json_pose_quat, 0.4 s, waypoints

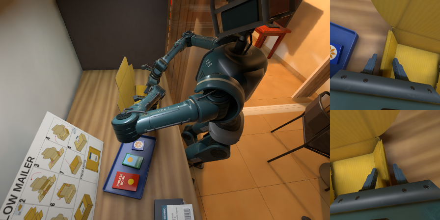R 476 -48 52, 42 17 -89, 36 -93 -1, 44. L 398 172 51, 42 17 -89, 36 -93 -1, 44. Base. Camera 84 661 743, 22 -63 -74, -92 -39 6
{"right": {"position": [0.476, -0.048, 0.052], "rotation": [0.047, -0.957, -0.175, -0.228], "gripper": 0.044}, "left": {"position": [0.398, 0.172, 0.051], "rotation": [0.046, -0.956, -0.176, -0.229], "gripper": 0.044}, "base": [0.000, 0.000, 0.000]}

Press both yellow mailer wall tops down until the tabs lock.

{"right": {"position": [0.476, -0.043, 0.045], "rotation": [0.030, -0.957, -0.174, -0.232]}, "left": {"position": [0.400, 0.169, 0.047], "rotation": [0.051, -0.956, -0.174, -0.228]}}
